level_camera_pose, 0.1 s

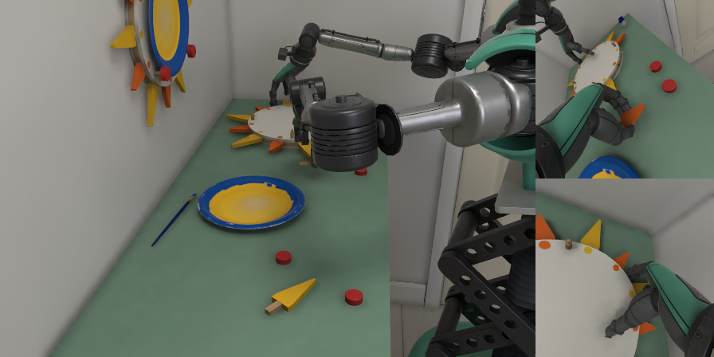R 49 569 1561, 15 98 -12, -74 20 65, 96, tips 16 -12 123, 24 106 124, 6 106 125, -10 40 66, -22 39 60. L 99 554 1164, 0 100 -2, -14 -1 -99, 25, tips 15 -27 124, 24 -67 125, 6 -67 125, -10 -43 56, -22 -42 51. Base. Camera 603, -1 46 89, 100 3 0
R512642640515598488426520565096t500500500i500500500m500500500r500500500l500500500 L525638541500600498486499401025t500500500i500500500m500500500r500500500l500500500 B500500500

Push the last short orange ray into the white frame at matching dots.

Ri500500501l500500499 L529639548500600499468499405010t501490498i500503500m500506498l501501501
